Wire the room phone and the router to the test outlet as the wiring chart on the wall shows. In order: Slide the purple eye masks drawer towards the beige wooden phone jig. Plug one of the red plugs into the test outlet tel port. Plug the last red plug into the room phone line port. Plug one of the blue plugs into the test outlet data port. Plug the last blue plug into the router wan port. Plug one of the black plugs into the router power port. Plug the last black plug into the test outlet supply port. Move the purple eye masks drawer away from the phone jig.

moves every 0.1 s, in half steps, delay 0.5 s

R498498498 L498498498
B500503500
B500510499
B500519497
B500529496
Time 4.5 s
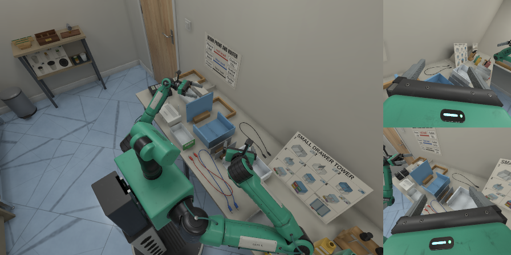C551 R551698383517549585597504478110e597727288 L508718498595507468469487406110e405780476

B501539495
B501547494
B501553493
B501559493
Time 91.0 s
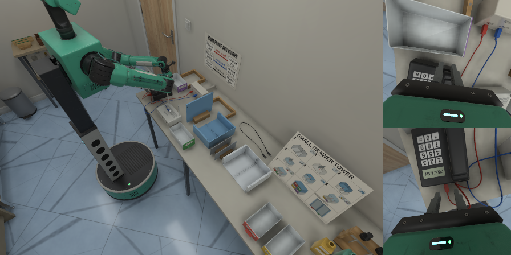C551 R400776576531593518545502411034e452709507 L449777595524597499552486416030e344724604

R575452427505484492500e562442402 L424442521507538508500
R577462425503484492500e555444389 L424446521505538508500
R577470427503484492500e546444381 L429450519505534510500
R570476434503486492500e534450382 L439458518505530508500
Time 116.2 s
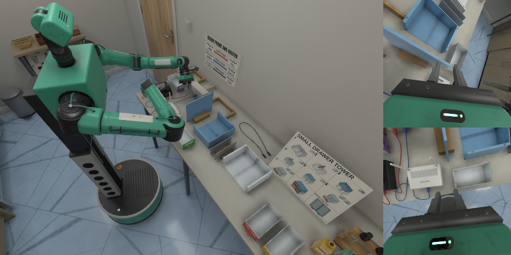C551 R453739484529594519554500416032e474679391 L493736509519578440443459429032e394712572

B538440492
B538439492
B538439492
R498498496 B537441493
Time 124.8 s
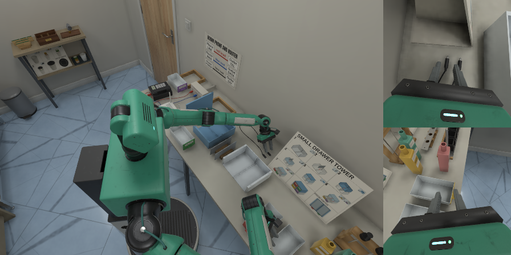C551 R588756294551571452442487420032e546686234 L623794433526582449411500454032e516730454

hold
hold
hold
L496498500500500498468
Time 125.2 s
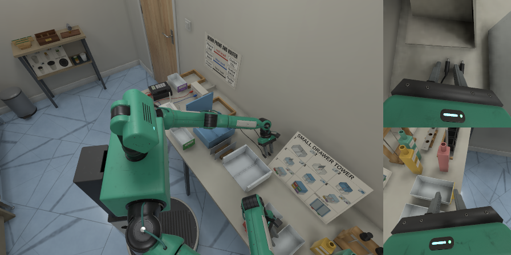C551 R588756294551571452442487420032e546686233 L624798431526582449411500454032e519730449

hold
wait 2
L498490498
L496476498
L494450502
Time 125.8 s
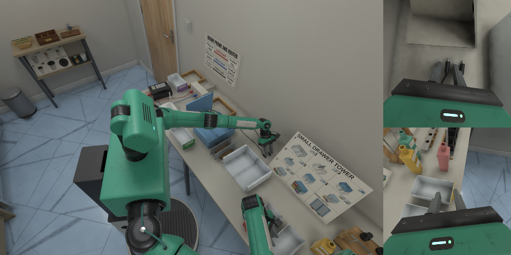C551 R588756294551571452442487420032e546686233 L624798431527582449411500454018e519730449

L488422505500498500500
L479402511500496500500
L469394516498494500500e467492552
L456398525498490502500
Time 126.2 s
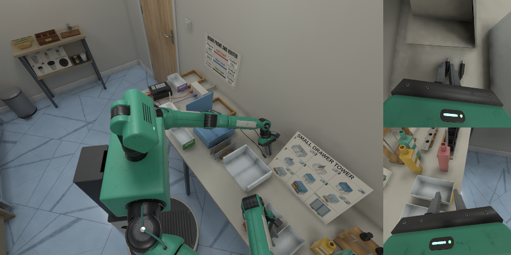C551 R588756294551571452442487420032e546686233 L625798431527582449411500454010e519730449

L440408536498484502500
L427422545498480500500
L416436553498476500500
L410450556498474500500
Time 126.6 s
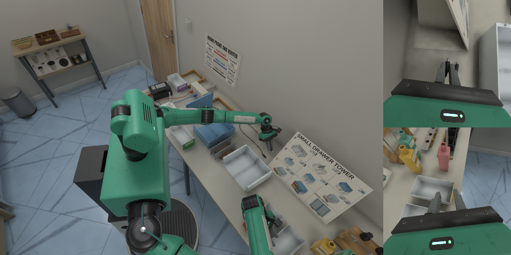C551 R588756294551571452442487420032e546686233 L623783432528582450412501452010e514729459

L408462556498474500500
L406470558500474500500
L404476560500472502500e396474553
L404480562498472502500
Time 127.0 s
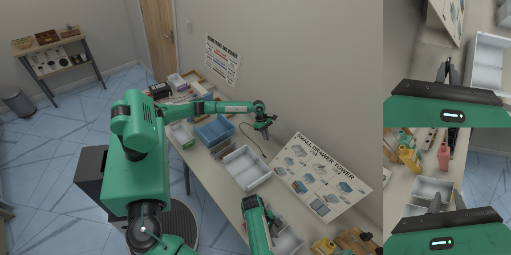C551 R588756294551571452442487420032e546686233 L611763440533582453418501442010e500728475

L404482562498472500500
L404484562500472500500
L406488560500474500500
L414490553500478500500
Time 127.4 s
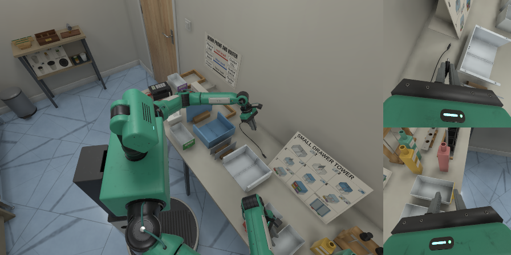C551 R588756295551571452442487420032e546686233 L591754453543582461431501427010e477724491

L429490542500482500500
L448492529500488500500
L467492518500494502500
L481494511500496502500
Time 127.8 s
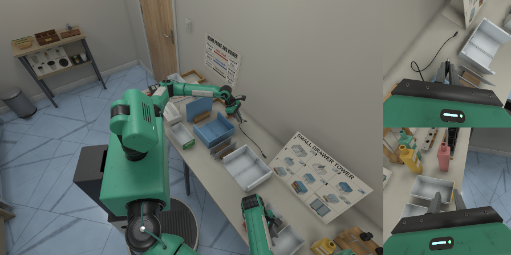C551 R588756295551571452442487420032e546686234 L570751467550582471449501414010e452711502

L490498505
hold
hold
hold
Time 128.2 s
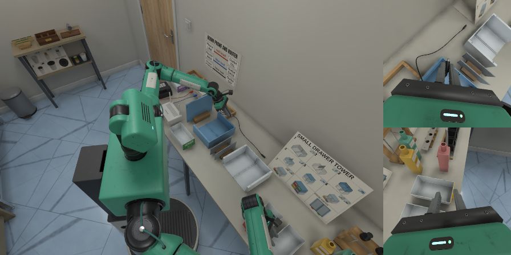C551 R588756295551571452442487420032e546686233 L555749477554581478461501408010e437680507

hold
hold
hold
L498496496
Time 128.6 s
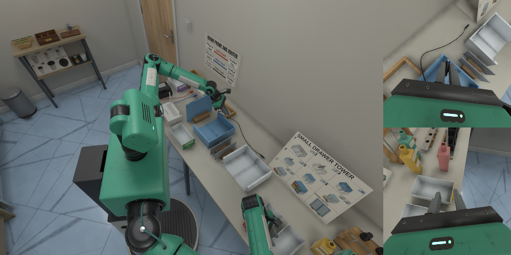C551 R588756295551571452442487420032e546686234 L553749478553582479463500407010e437673507

L498496494 B500500501
L501498492 B500500502
L505498490500502498500 B500501504
L507498488 B500501505
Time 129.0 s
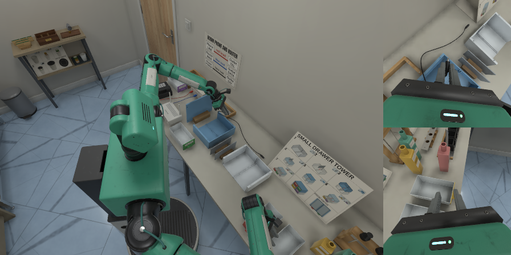C551 R588756295551571452442487420032e546686234 L553749478553582479463500407010e437673507

L509498489500502500500 B500501506
L511498485500504500500 B500501507
L513496481500504500500 B500502508
L515496479500504500500 B500502509
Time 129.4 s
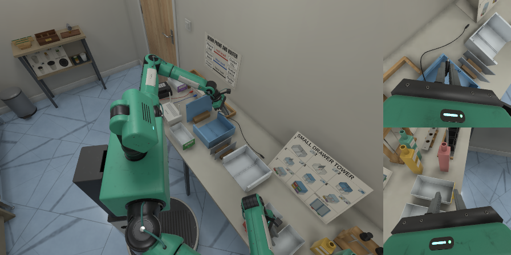C551 R588756295551571452442487420032e547686234 L553749478553582479463500407010e436674507

L517498479500504500500 B500502510
L518498475500504500500 B500502512
L520498471500504500500 B500502513
L524498469500506500500 B500502513
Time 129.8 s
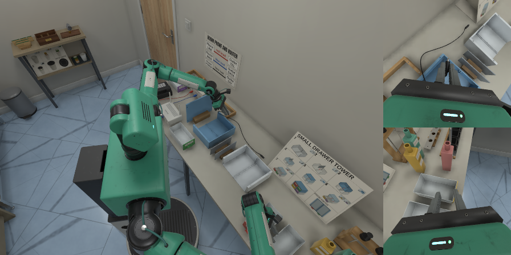C551 R589756298552571453443487419032e549686236 L553749478554582479463500407010e434683508

L526498468500506498500 B500503514
L528496466502506498500 B500503516
L528498466500506500500 B500503517
L530498464500506500500 B500503517
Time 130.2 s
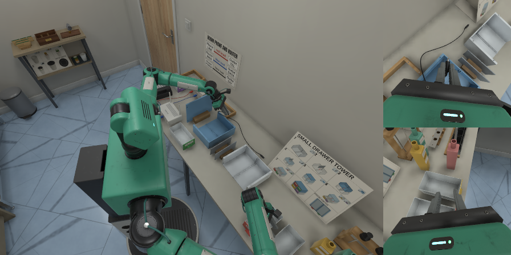C551 R590756304554571454446487417032e552686241 L553749478553582478463500407010e432696507

L533498460500508500500 B500503518
L535496458500508500500 B500504519
L535496458500508500500 B500504520
L537496458500508498500 B500504520
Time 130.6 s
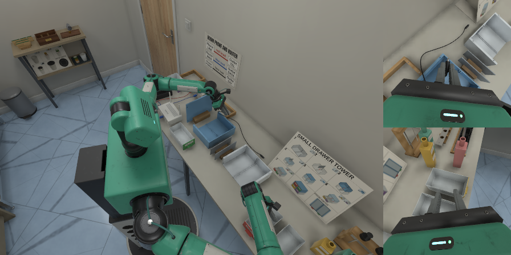C551 R592756312556571457450487414032e556686247 L553749478554582479463500407010e431708506

L539498456500508498500 B500504521
L539498452500508500500 B500504521
L539496452500508500500 B500504522
L541498453500508500500 B500504523
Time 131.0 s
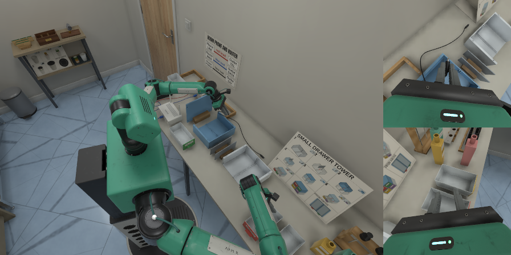C551 R593756322558571460455487412032e561686256 L553749478553582478463500407010e432717505

L541498453500510500500 B500504523
L541498451500510500500e562526478 B500504523
L543496449502510500500 B500504524
L543496449502510498500 B499505524
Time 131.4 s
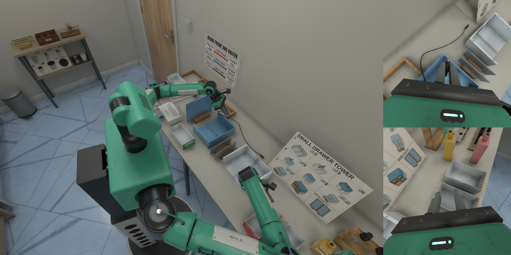C551 R594756334560571464460487409032e566686266 L553749478554581478463500407010e433723503

L543498449500508498500 B499505525
L543498449500508500500 B500504525
L545496449500510500500 B500504525
L548498447500510500500 B500505524
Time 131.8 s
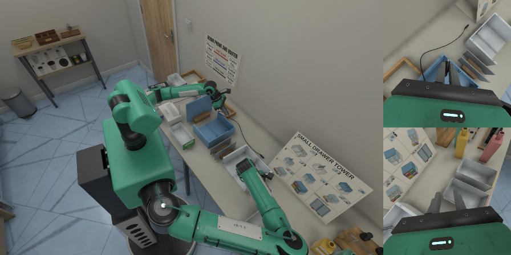C551 R594756347563571468467487407032e571686277 L553749478553582478463500407010e434728501

L544498447500510500500 B500505524
L543496449500510500500 B500504525
L543498451500510500500 B500504525
L543498451500510498500 B500505524
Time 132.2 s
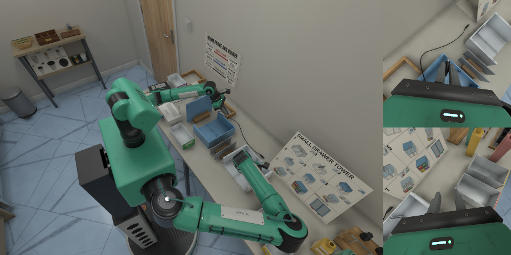C551 R592756361565571473474487404032e575686289 L553749478554582479463500407010e435731499

L543498449500510498500 B500505524
L541496451500508500500 B500504524
L541498453500508500500 B500504523
L541498451500510500500e554504475 B500504523
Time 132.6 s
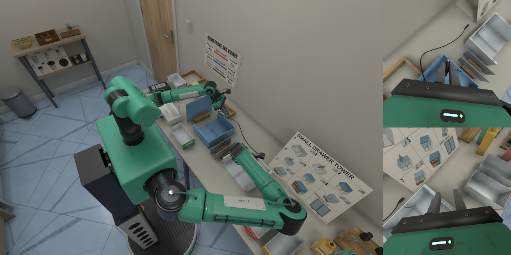C551 R591756375567571478481487403032e579686302 L553749478553582479463500407010e435733497

L541496453500510500500 B500504523
L539496454500508498500 B500504522
L537498456500508498500 B500504521
L537498458500508500500 B500504521
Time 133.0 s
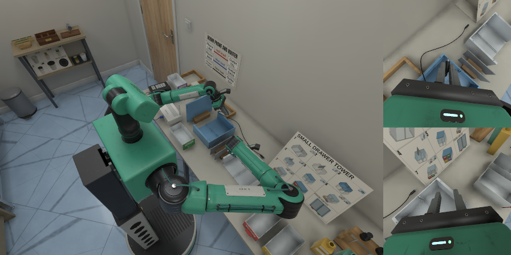C551 R587756389568571483489487401032e581686315 L553749478554582479463500407010e435733495

L537498458500508500500 B500504520
L535498460500508500500 B500504519
L533496462500506500500 B500503518
L530496464500506500500 B500503518
